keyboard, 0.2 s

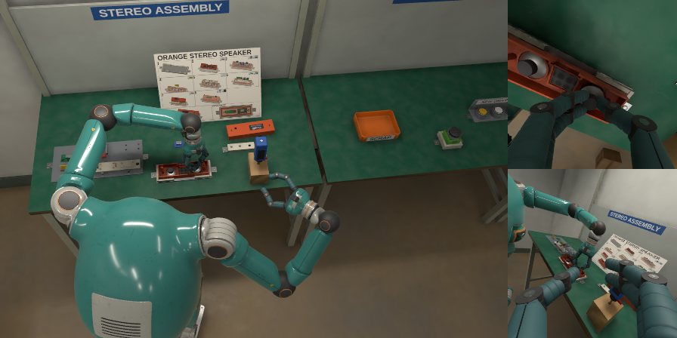R 122 1347 750, -79 7 60, 52 -43 74, 35, tips 0 -26 145, 12 25 146, -12 25 146. L -146 1545 941, 3 99 -12, 84 4 54, 10, tips 0 14 145, 12 -13 146, -12 -15 146. Base. Camera 1591, 4 86 51, 100 -5 0

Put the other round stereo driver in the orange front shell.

L> f7 x10
